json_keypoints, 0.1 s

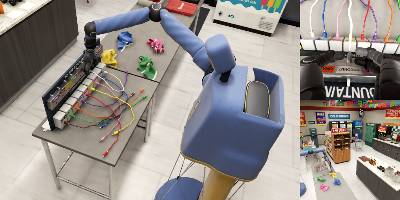R 947 -313 249, 9 -1 -100, 6 100 0, 25, tips 0 -25 159, 15 23 160, -15 23 160. Base. Camera 150 1082 1547, 16 -69 -71, -95 -30 8
{"arm": {"points": [936.0, -311.8, 368.6, 945.2, -335.3, 249.1, 948.0, -290.0, 249.0], "thumb": [0.0, -25.1, 158.8], "index": [15.2, 22.8, 160.0], "middle": [-15.2, 23.0, 159.8]}, "base": [0.0, 0.0, 0.000]}

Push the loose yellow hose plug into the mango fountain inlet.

{"arm": {"points": [918.2, -298.0, 392.6, 919.9, -320.6, 272.6, 920.6, -275.7, 272.6], "thumb": [0.0, -24.5, 158.5], "index": [15.2, 22.5, 159.9], "middle": [-15.2, 22.7, 159.9]}, "base": [0.1, 0.0, 0.000]}
